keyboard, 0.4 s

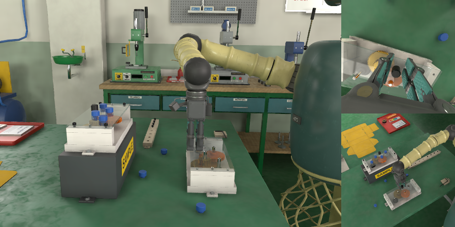R 83 330 918, 0 100 1, 3 -1 100, 32. Base. Camera 1271, 0 25 97, 100 -2 0

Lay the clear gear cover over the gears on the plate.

> r5 s1 z2
